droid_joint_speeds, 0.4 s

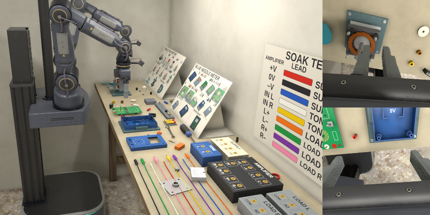R joints 6 -2 -2 121 -23 60 4, 320 -300 169, 0 0 -100, 0 -100 0, 110. L joints -22 19 -13 102 -18 64 26, 429 186 181, 0 1 -100, 13 -99 -1, 19. Torso joints 477. Base. Camera 34 -1836 646, 28 90 -34, 96 -29 3

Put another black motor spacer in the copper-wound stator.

[0.00, 0.00, 0.00, 0.00, 0.00, 0.00, 0.00, 0.00, 0.12, 0.45, 0.03, -0.46, 0.08, -0.02, -0.13, 0.78, 0.000, 0.000, 0.000, 0.000]
